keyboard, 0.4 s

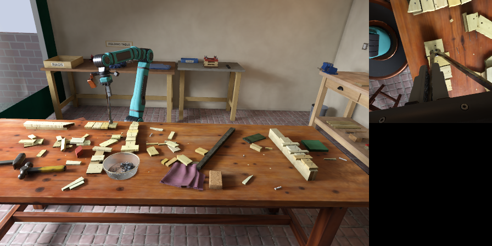R -489 529 1505, 15 98 -8, 4 -9 -100, 7. Base. Camera 1543, 2 44 90, 100 -4 0

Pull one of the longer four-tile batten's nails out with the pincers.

> f7 x7
